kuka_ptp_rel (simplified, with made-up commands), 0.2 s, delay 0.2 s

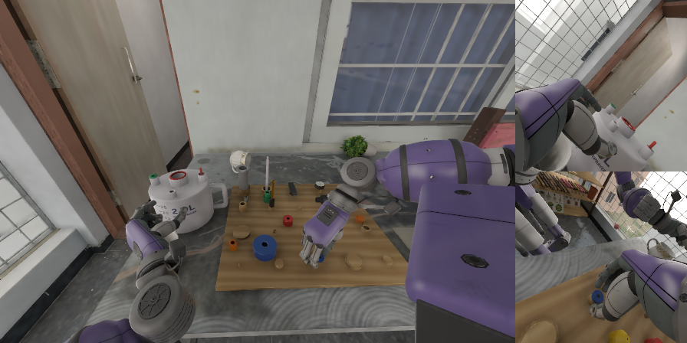R joints 105 119 -94 126 126 -59 -86, 249 -369 37, -1 0 -100, 27 96 0, 29, tips 15 25 124, 24 69 125, 6 69 125, -10 40 66. L joints 87 11 -83 106 -35 -75 158, 560 -159 148, 61 -78 -13, -79 -59 -19, 41, tips 15 -8 125, 15 -86 126, 6 -44 75, -10 -40 66. Torso joints 286. Base. Head -48 31. Camera 183 -67 442, 58 -64 -51, -74 -67 0

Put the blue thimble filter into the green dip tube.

R: GRIP(15.9)
R: SET_thumb({thumb_x 0.0, thumb_y 1.9, thumb_z -0.1})
R: SET_index({index_x 0.0, index_y -3.2, index_z 0.0})
R: SET_middle({middle_x 0.0, middle_y -3.2, middle_z 0.0})
L: GRIP(41.0)
